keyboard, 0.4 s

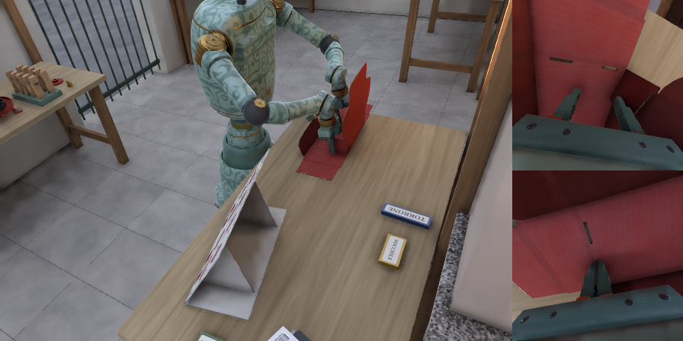R 211 961 1236, 17 98 -9, 49 0 87, 2. L 296 941 1397, 24 95 -20, 84 -30 -45, 61. Base. Camera 978, -7 64 76, 99 10 0

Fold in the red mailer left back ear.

R> x2 L> d1 r3 w56 i2 e1 j10 x14
